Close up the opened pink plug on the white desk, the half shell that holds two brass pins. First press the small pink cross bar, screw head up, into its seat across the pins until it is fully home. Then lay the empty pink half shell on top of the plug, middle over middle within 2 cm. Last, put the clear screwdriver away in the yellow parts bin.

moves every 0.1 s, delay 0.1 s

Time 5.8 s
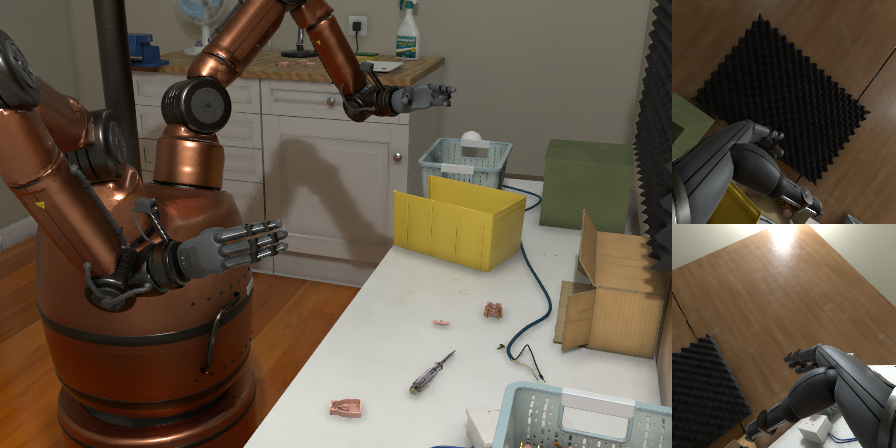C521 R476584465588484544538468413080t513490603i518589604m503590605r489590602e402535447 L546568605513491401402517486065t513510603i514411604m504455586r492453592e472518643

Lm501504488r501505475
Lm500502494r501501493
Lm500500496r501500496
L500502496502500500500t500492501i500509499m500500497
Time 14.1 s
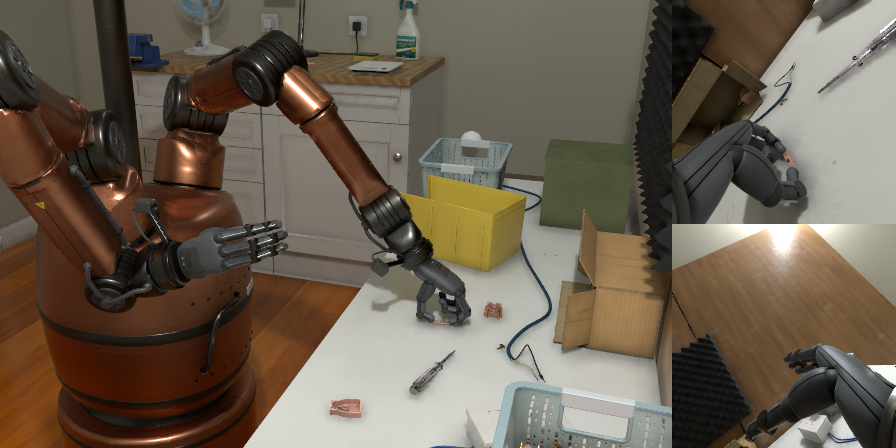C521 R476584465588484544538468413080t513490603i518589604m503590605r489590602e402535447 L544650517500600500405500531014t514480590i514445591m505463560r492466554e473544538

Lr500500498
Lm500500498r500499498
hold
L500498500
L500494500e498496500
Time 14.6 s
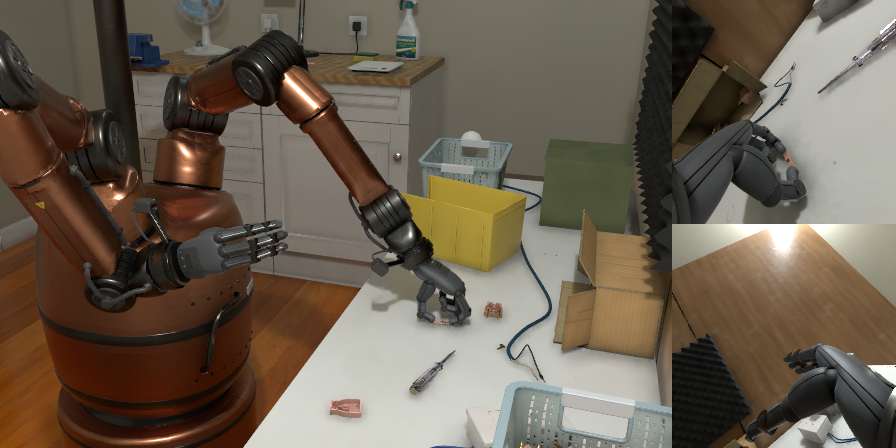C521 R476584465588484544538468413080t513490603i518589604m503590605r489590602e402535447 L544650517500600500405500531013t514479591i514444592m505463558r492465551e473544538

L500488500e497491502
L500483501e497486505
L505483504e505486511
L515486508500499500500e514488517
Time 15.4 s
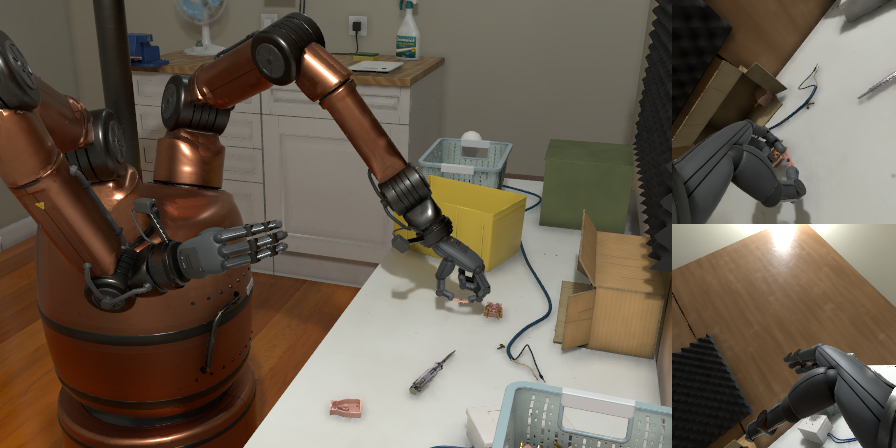C521 R476584465588484544538468413080t513490603i518589604m503590605r489590602e402535447 L557641524500600500404500529013t514479591i514444592m505463558r492465551e486539553

L535499518500498500500
L528498514
L517499509
hold
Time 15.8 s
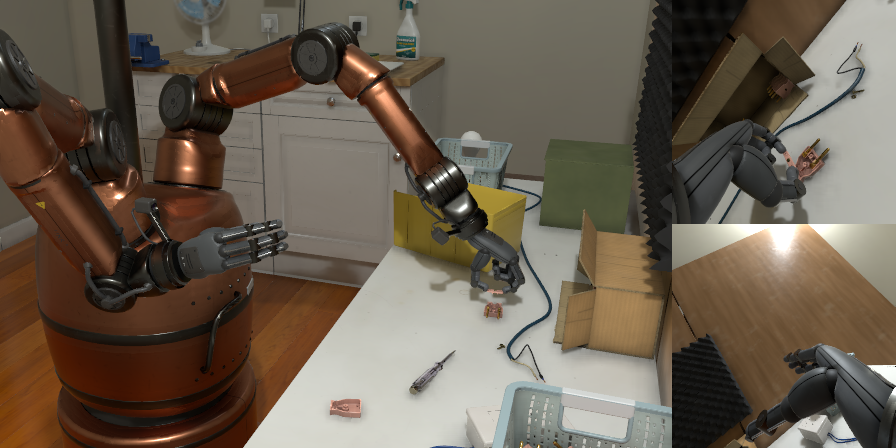C521 R476584465588484544538468413080t513490603i518589604m503590605r489590602e402535447 L571641531500600500404500526013t514479591i514444592m505463558r492465551e497543566

hold
hold
hold
hold
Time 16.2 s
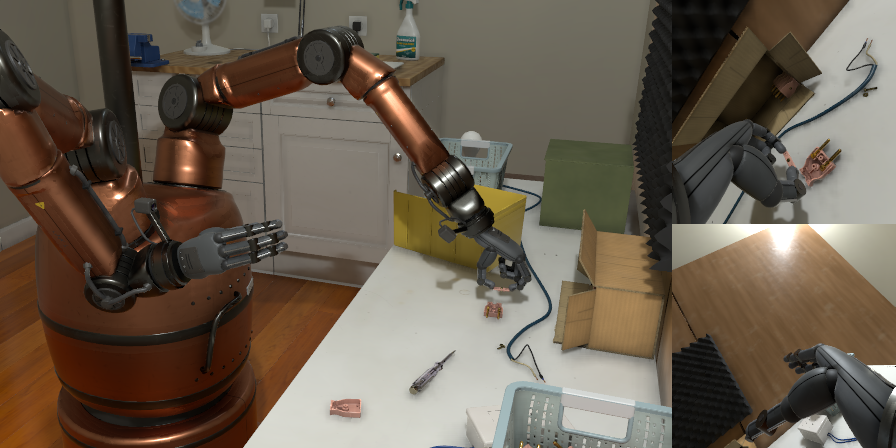C521 R476584465588484544538468413080t513490603i518589604m503590605r489590602e402535447 L572641531500600500404500527013t514479591i514444592m505463558r492465551e497543566

hold
L500499500
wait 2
L494504494
L488507488500501500500
L486508485
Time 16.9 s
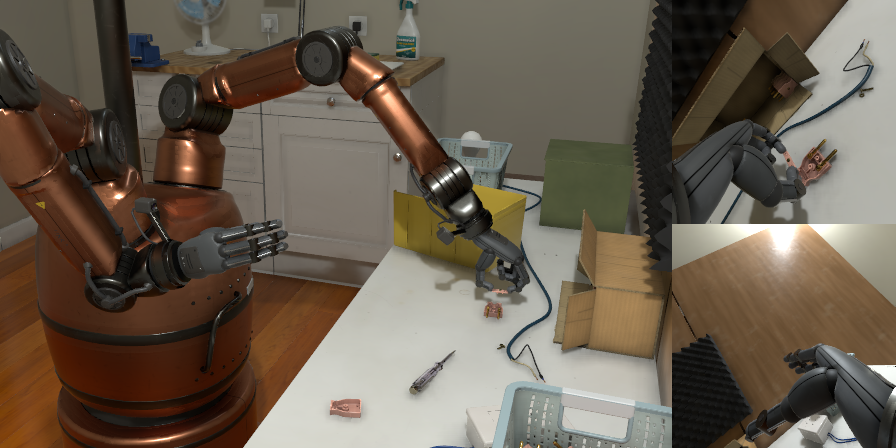C521 R476584465588484544538468413080t513490603i518589604m503590605r489590602e402535447 L569643529500600499404500527013t514479591i514444592m505463558r492465551e495543563

L488508488500501500500
L494507493500501500500
L499506498
L502504500
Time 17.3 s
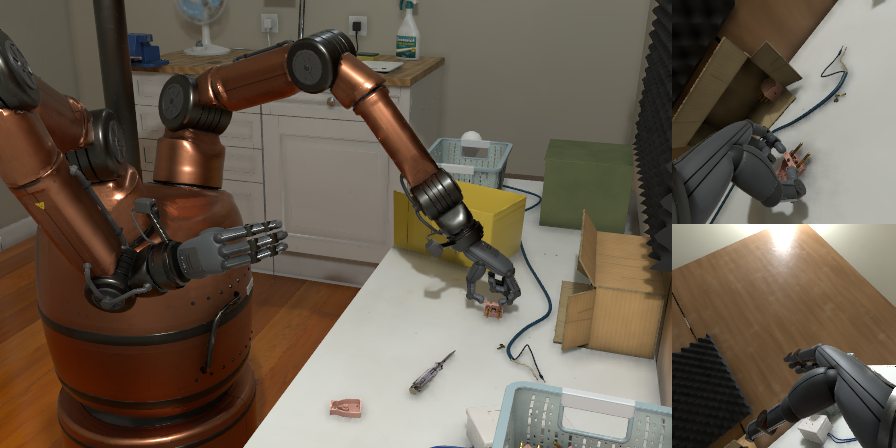C521 R476584465588484544538468413080t513490603i518589604m503590605r489590602e402535447 L566646525500600500404500528013t514479591i514444592m505463558r492465551e493545559

hold
L501501500
hold
hold
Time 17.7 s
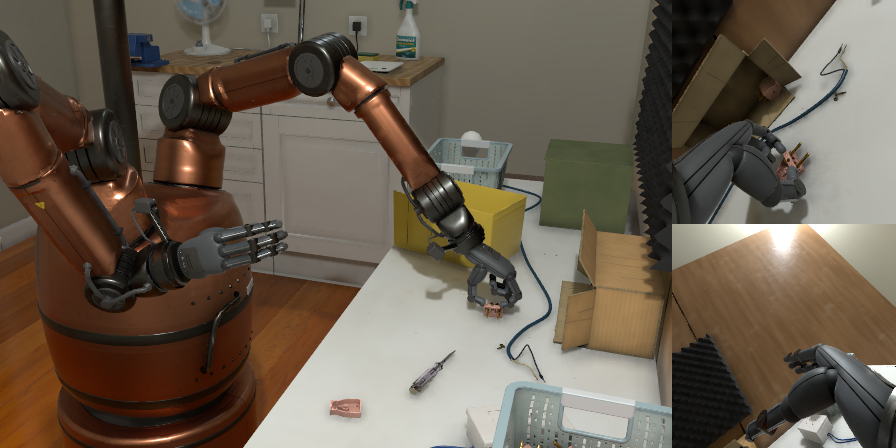C521 R476584465588484544538468413080t513490603i518589604m503590605r489590602e402535447 L567646525500600500404500528013t514479591i514444592m505463558r492465551e494546559

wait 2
L500500501
L501501501
L501502501
hold
L501501500
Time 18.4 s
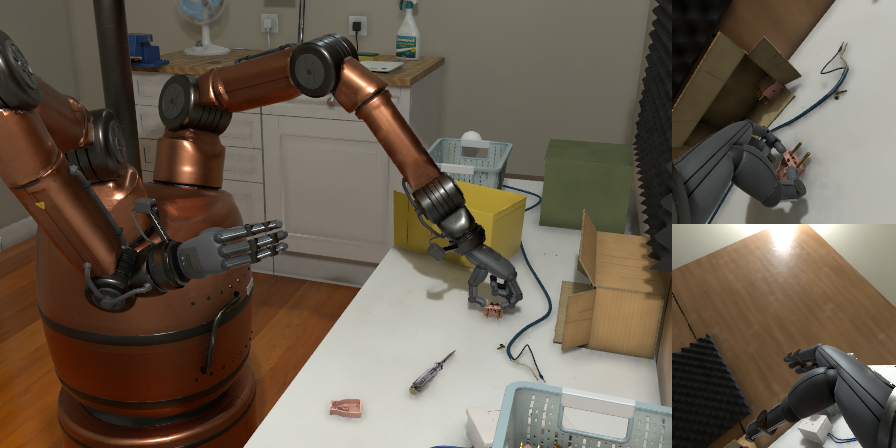C521 R476584465588484544538468413080t513490603i518589604m503590605r489590602e402535447 L567647526500600500404500528013t514479591i514444592m505463558r492465551e494546559

L501501500
hold
L500501500
L500502500
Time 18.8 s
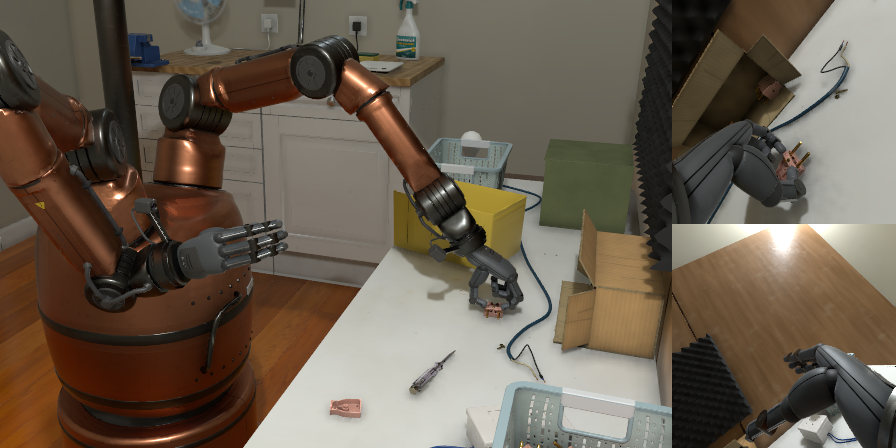C521 R476584465588484544538468413080t513490603i518589604m503590605r489590602e402535447 L568647526500600500404500528013t514479591i514444592m505463558r492465551e495547559

hold
hold
Lt499499499i501504499
Lt499499500i500502500
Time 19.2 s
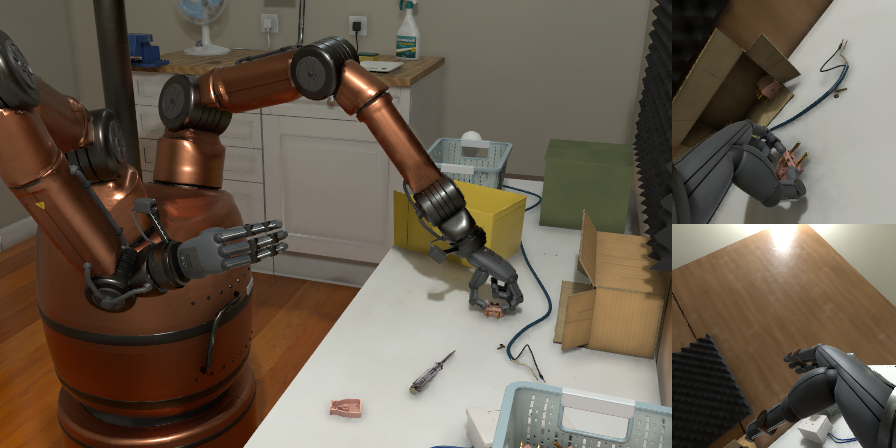C521 R476584465588484544538468413080t513490603i518589604m503590605r489590602e402535447 L568648526500600500404500528013t514479591i514444592m505463558r492465551e495547559

Lt500501500i500499500
Lt500503500i499497500
Lt500505501i499495500
Lt500502500i499495500m500500501r500500501
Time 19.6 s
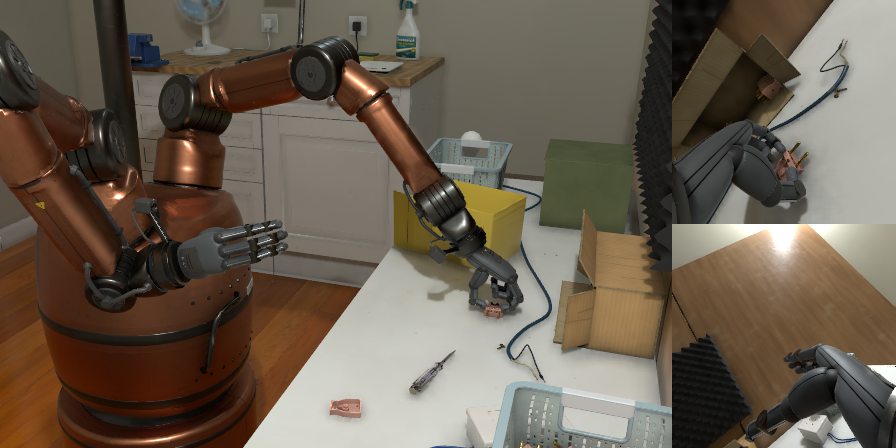C521 R476584465588484544538468413080t513490603i518589604m503590605r489590602e402535447 L568648526500600500404500528016t514481591i514443592m505463558r492465551e495547559

Lm500500503r500501503
Lm500500504
Lr500501503
hold
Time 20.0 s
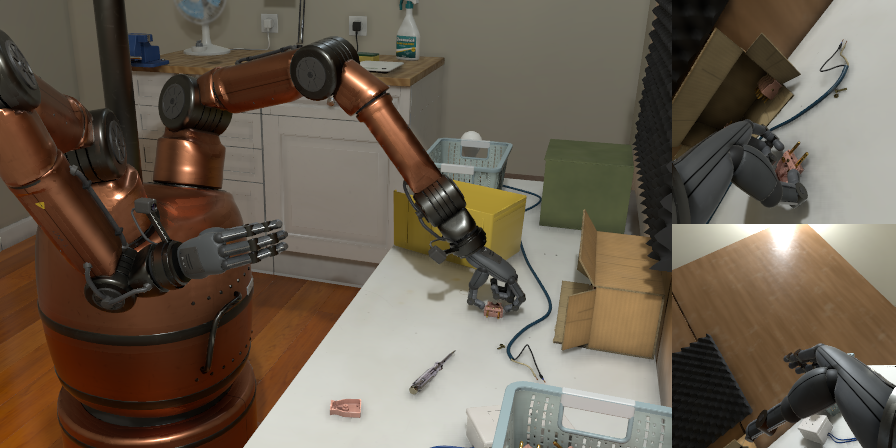C521 R476584465588484544538468413080t513490603i518589604m503590605r489590602e402535447 L568648526500600500404500528019t514483591i514438592m505463561r492466554e495547559

Lm500500501
hold
L500499501
L500497501
L500495500
L499495500
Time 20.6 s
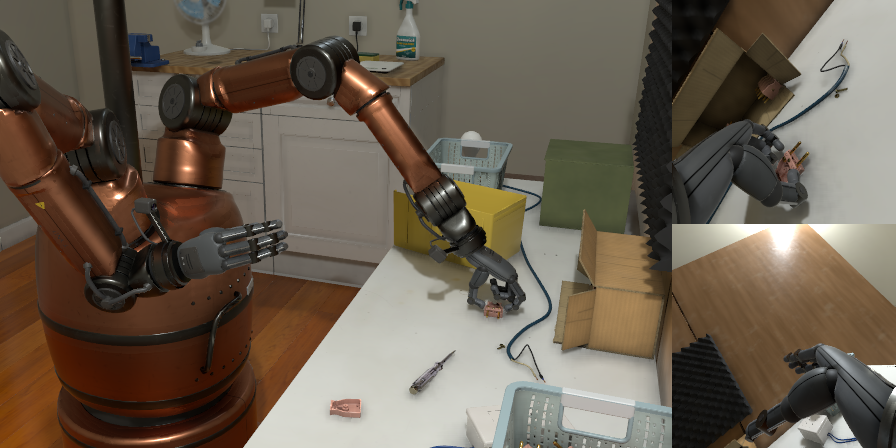C521 R476584465588484544538468413080t513490603i518589604m503590605r489590602e402535447 L568647526500600500404500528019t514482591i514438592m505463562r492466555e495546559

L499496500
hold
hold
Lt500496500i500504500
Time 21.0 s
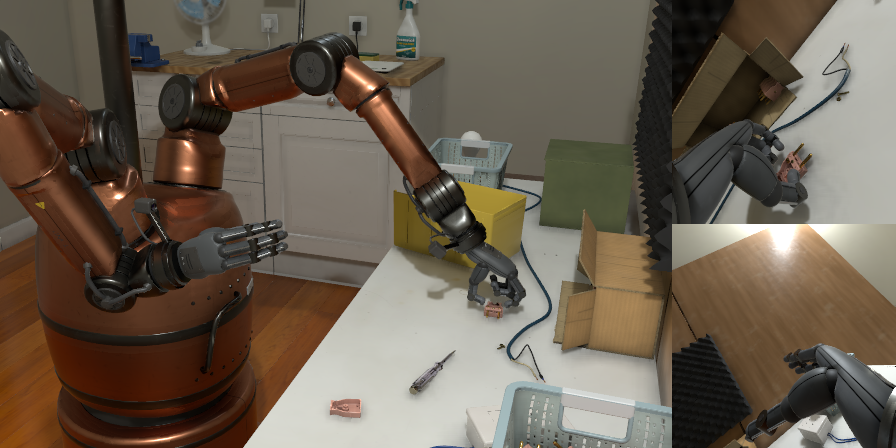C521 R476584465588484544538468413080t513490603i518589604m503590605r489590602e402535447 L567646526500600500404500528019t514482591i514438592m505463562r492466555e494546560

Lt501495500i501506500
hold
Li501506500
hold
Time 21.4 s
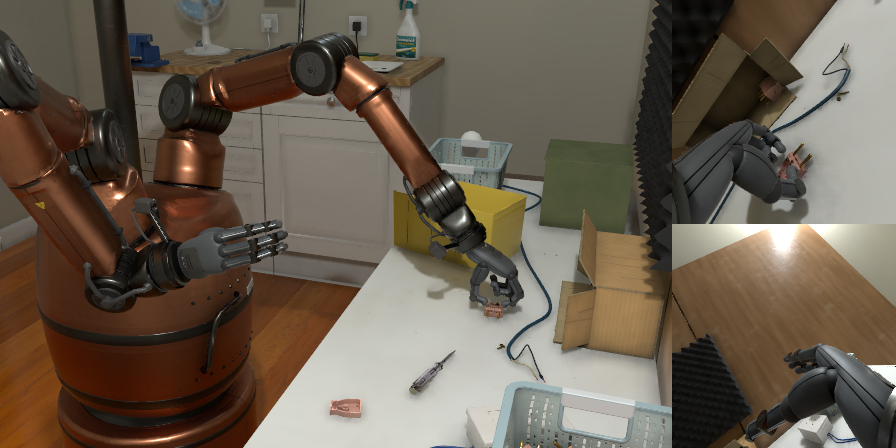C521 R476584465588484544538468413080t513490603i518589604m503590605r489590602e402535447 L568646526500600500404500528011t515478591i515445592m505463562r492466555e494546560

Lt500498500
Lt500498500
Lt500497500
Lt500500499i500502499
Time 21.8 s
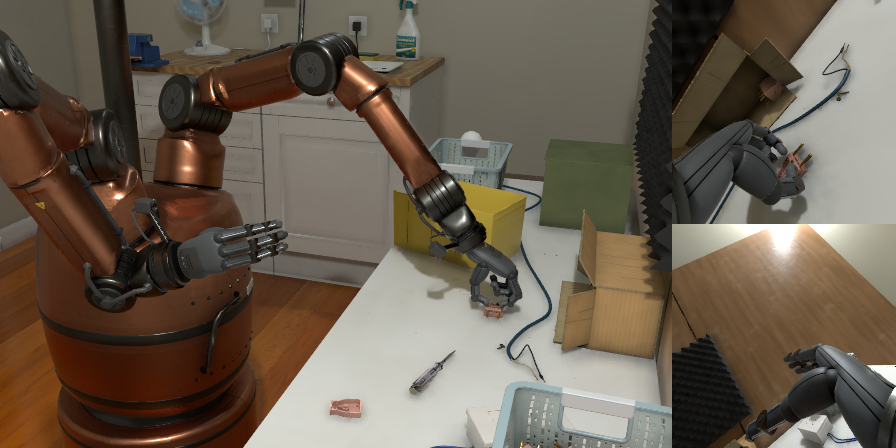C521 R476584465588484544538468413080t513490603i518589604m503590605r489590602e402535447 L567646526500600500404500528007t515475591i515447592m505463562r492466555e494546560

L499500500t500500499i500500499
Lt500499500
L500501500i500499500
L500503500
L500504500
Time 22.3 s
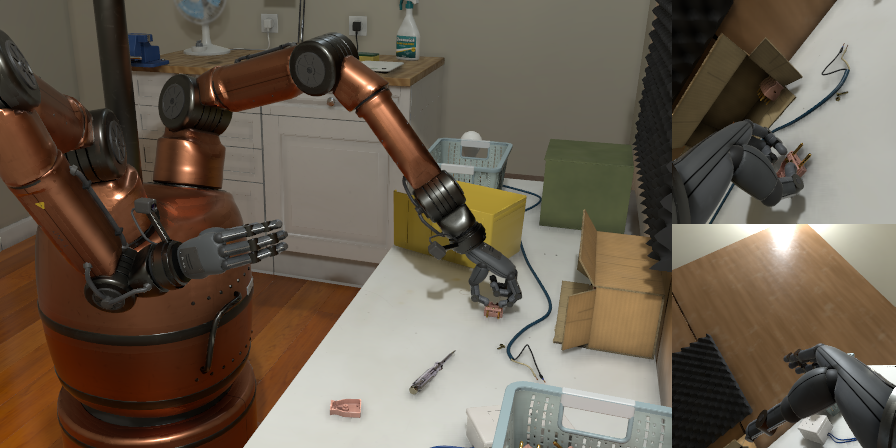C521 R476584465588484544538468413080t513490603i518589604m503590605r489590602e402535447 L567646525500600500404500528006t515474591i515447591m505463562r492466555e494546559

L500503500
L500503501
L500502501
L500502500
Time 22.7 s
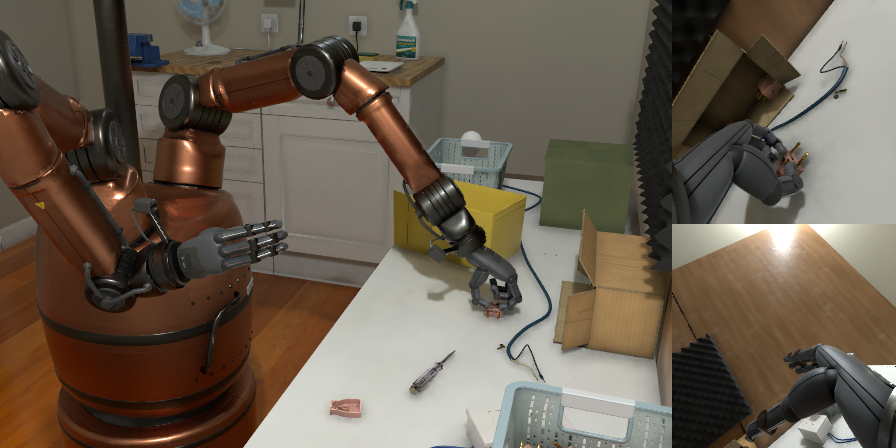C521 R476584465588484544538468413080t513490603i518589604m503590605r489590602e402535447 L567648525500600499404500528006t515474590i515447591m505463562r492466555e494547559

hold
hold
hold
L499499501t500504501i499496501
L499495501t500505501i499495501
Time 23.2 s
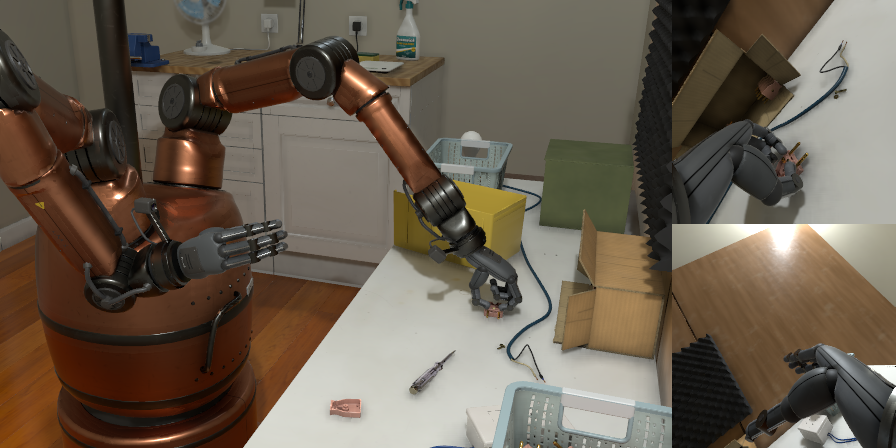C521 R476584465588484544538468413080t513490603i518589604m503590605r489590602e402535447 L567648525500600499404500528006t515474590i515447591m505463562r492466555e494547559

L500491501t499505500
L501487502t500501500i500499500
L503485506
L505485511t500499500i500501500
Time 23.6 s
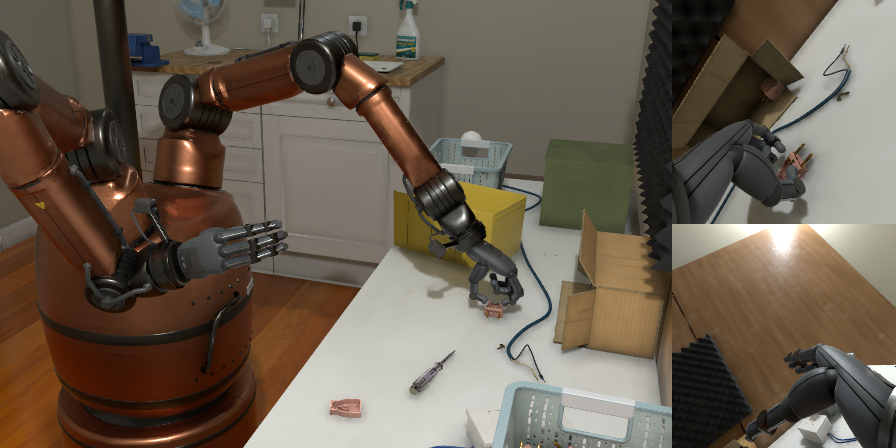C521 R476584465588484544538468413080t513490603i518589604m503590605r489590602e402535447 L568644526500600500404500528012t514478591i514443592m505463562r492466555e495543562

L505488514
L504491513
L503494508
L502497504
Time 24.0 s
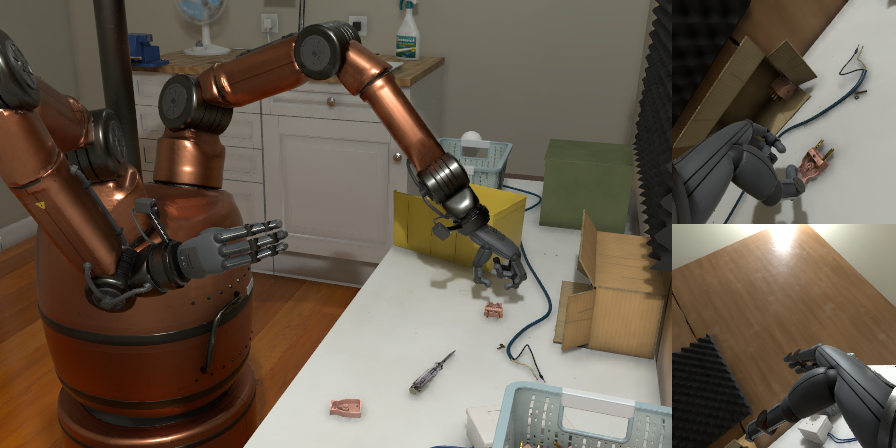C521 R476584465588484544538468413080t513490603i518589604m503590605r489590602e402535447 L570639531500600500404500528011t514477591i514444592m505463562r492466555e496540567

hold
hold
hold
L492498489502505499500t499510500i499488499
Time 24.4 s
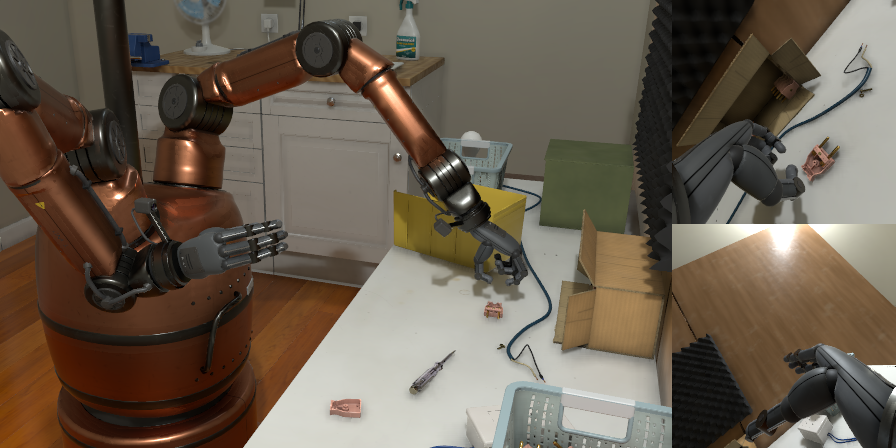C521 R476584465588484544538468413080t513490603i518589604m503590605r489590602e402535447 L570639532500600500404500528011t514477591i514444592m505463562r492466555e496540568

L484497478503511498500t498511501
L477496470504515498500t498510500i499490499
L474495467505516498500e484493479
L473495464505517497500e483494479
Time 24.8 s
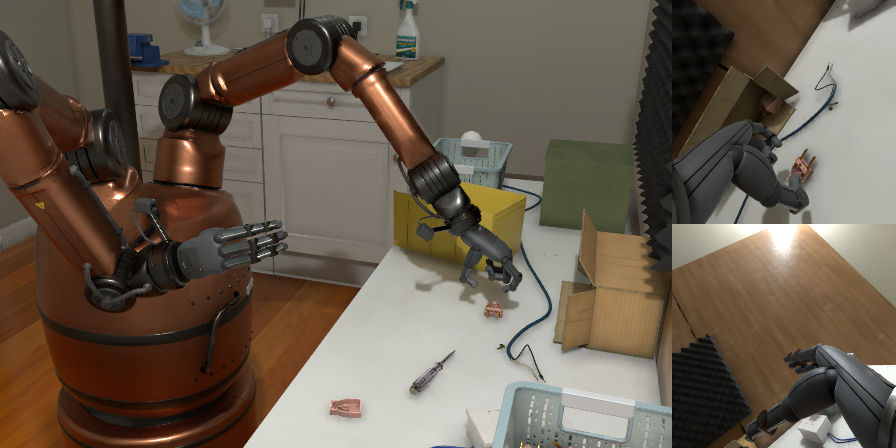C521 R476584465588484544538468413080t513490603i518589604m503590605r489590602e402535447 L562637521503600505412500547029t512489591i513432591m505463562r492466555e491537561

L473495464505518497500e485495483
L473496464505518497500t501501500e486497484
L473497464504517496500e485498482
L473499465504517496500e483500481
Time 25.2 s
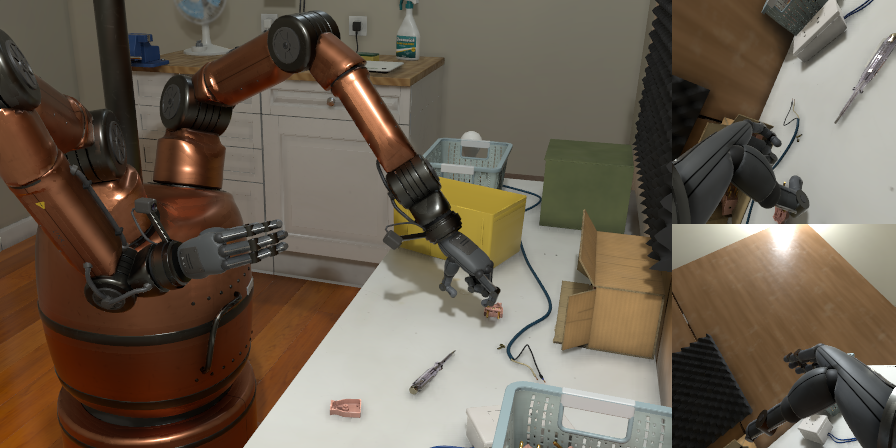C521 R476584465588484544538468413080t513490603i518589604m503590605r489590602e402535447 L550635505511599510427501568030t513490591i513431591m505463562r492466555e484536553

L473499465504517496500
L473499465503518495500
L473500465503518495500
L473501465504517495500
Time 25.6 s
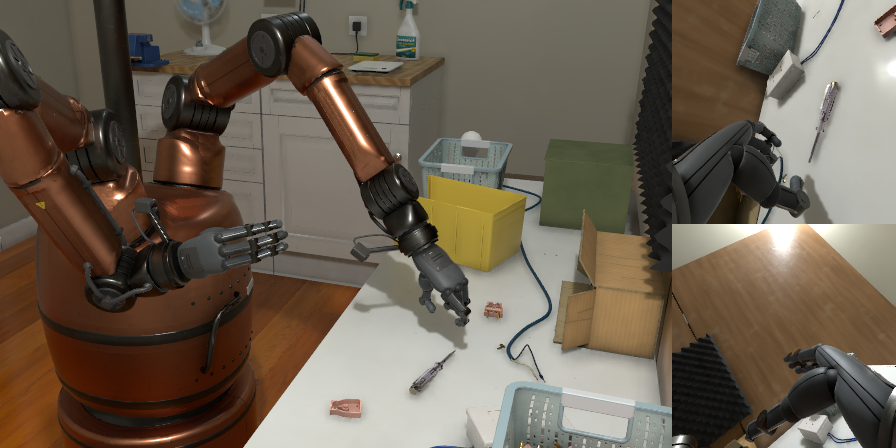C521 R476584465588484544538468413080t513490603i518589604m503590605r489590602e402535447 L538635490521597511448501585030t513490591i513431591m505463562r492466555e476536545

L473501465503517496500
L474502465503518495500
L474503465502518495500
L473504465501518495500
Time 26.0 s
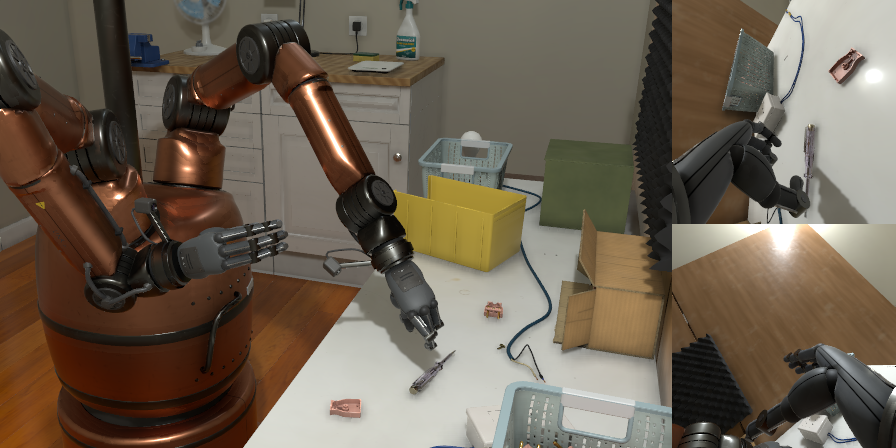C521 R476584465588484544538468413080t513490603i518589604m503590605r489590602e402535447 L527636475530595509472500596030t513490591i513431591m505463562r492466555e473539541

L473505466501517494500
L473506466501517494500e490514486
L475507467501516495500e506516498
L482506475500513496500e517515505
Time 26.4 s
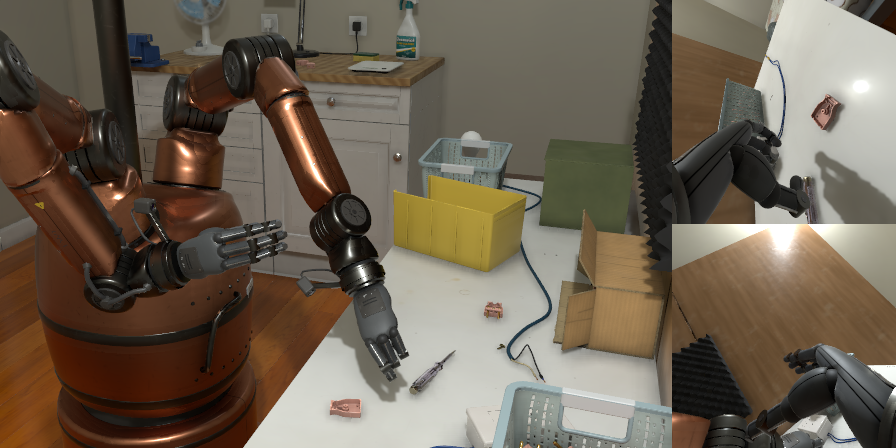C521 R476584465588484544538468413080t513490603i518589604m503590605r489590602e402535447 L516639460539592501496500600030t513490591i513431591m505463562r492466555e470545536

L486503482500510497500e516512506
L492500489500505498500e510508504
L497500495500502499500e504504501
Le501501501
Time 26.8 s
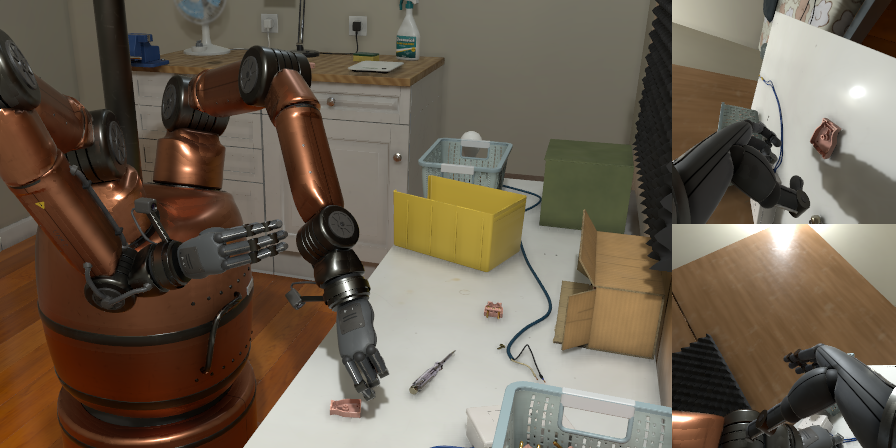C521 R476584465588484544538468413080t513490603i518589604m503590605r489590602e402535447 L512640455542591498506500600030t513490591i513431591m505463562r492466555e475549537

hold
hold
hold
L493505501
L486510502
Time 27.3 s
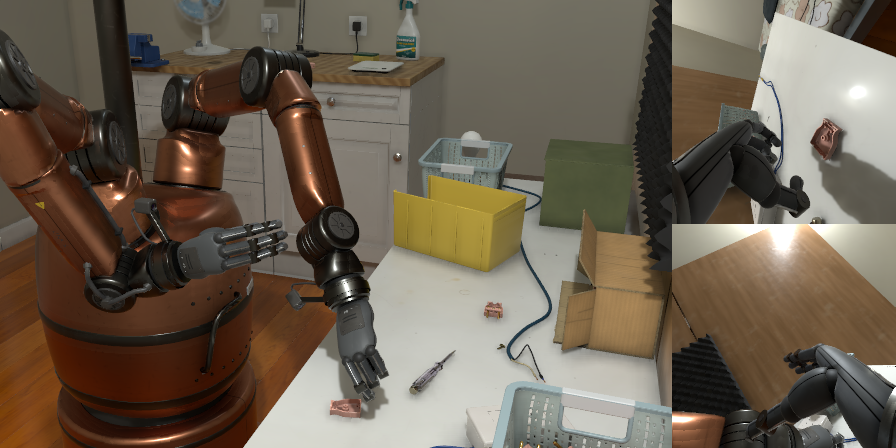C521 R476584465588484544538468413080t513490603i518589604m503590605r489590602e402535447 L512640455542591498506500600030t513490591i513431591m505463562r492466555e474549537

L484512502
L488512502
L490512501
L494511500
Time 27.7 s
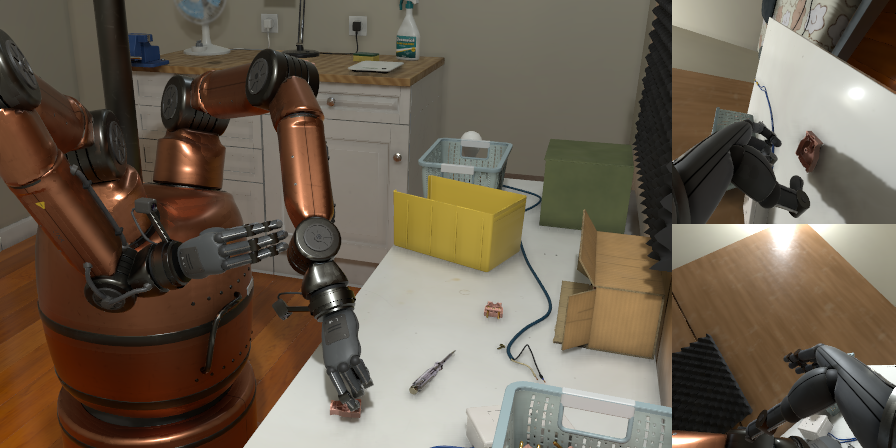C521 R476584465588484544538468413080t513490603i518589604m503590605r489590602e402535447 L506646456542591498506500600030t513490591i513431591m505463562r492466555e478552539

L499511501
L501511501
L501507500
hold
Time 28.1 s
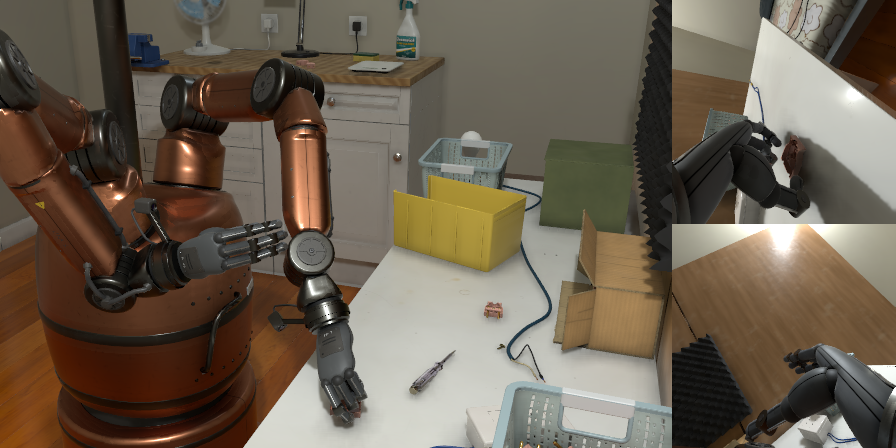C521 R476584465588484544538468413080t513490603i518589604m503590605r489590602e402535447 L505650456542591498505500600030t513490591i513431591m505463562r492466555e479556539

hold
Lt500498500i500503500
Lt500494499i500505500
hold
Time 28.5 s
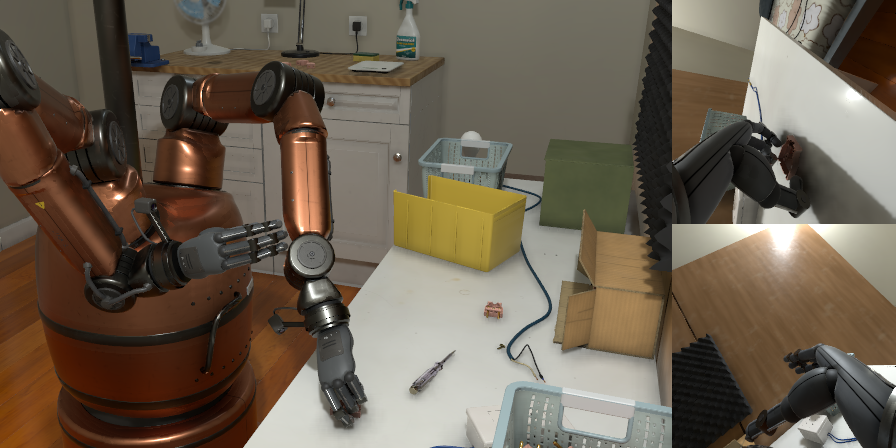C521 R476584465588484544538468413080t513490603i518589604m503590605r489590602e402535447 L505650456542591498506500600027t513488591i513434591m505463562r492466555e479556539

Lt501495500i501505500
Li501505500
Li501505500
Lt499503500i500505500
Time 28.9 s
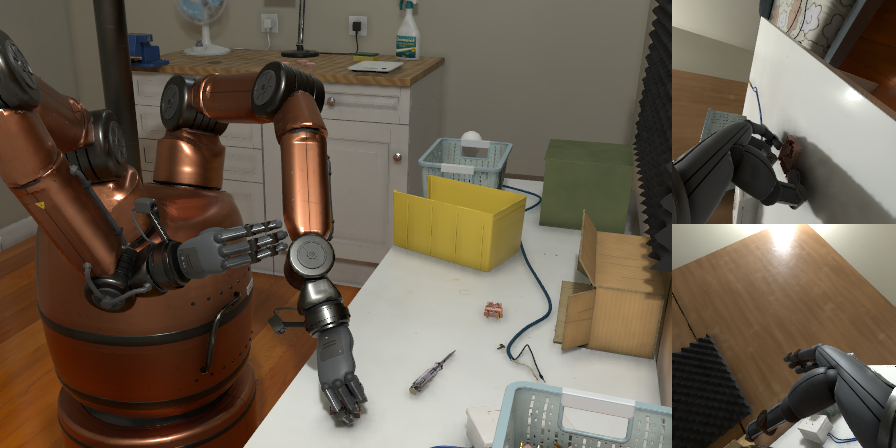C521 R476584465588484544538468413080t513490603i518589604m503590605r489590602e402535447 L505650456542591498506500600019t514483591i514440591m505463562r492466555e479556539

Lt499504500i500504501
Li500504501
Lt500502500i500505500
Li501505500
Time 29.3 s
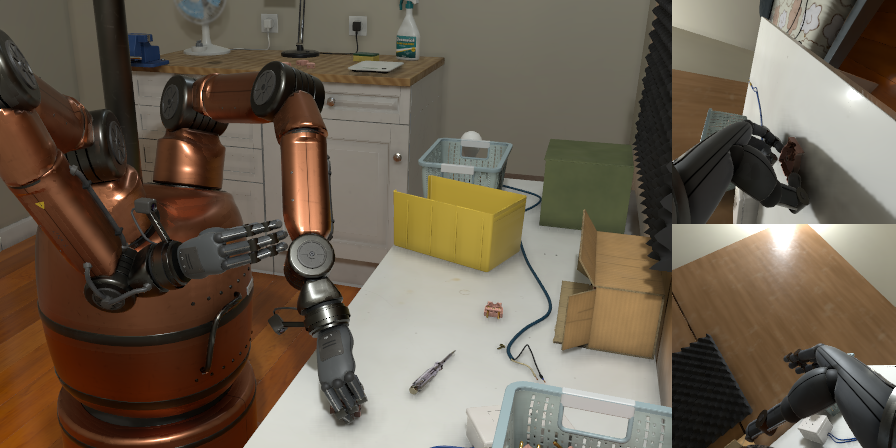C521 R476584465588484544538468413080t513490603i518589604m503590605r489590602e402535447 L505650456542591498506500600021t513487591i514444592m505463562r492466555e479556539

Li501505500
Lt500498500i500501500
Lt500495499i500502498m500500498r500500499
Lt500493499i500503498m500500497r500500497
Lt501496499
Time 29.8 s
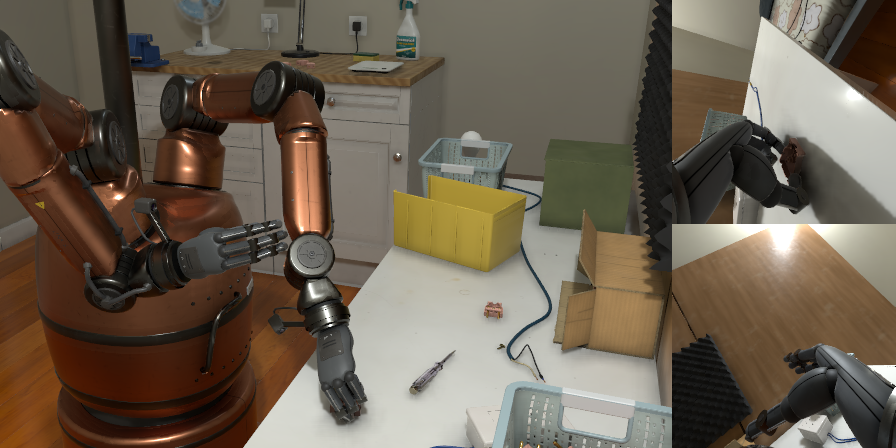C521 R476584465588484544538468413080t513490603i518589604m503590605r489590602e402535447 L505650456542591498506500600018t513485591i515446592m505463561r492466555e480556539

Lt500498499m500500497
Lr500500498
Lm500500497r500500498
Lt499500500i500503499r500500498
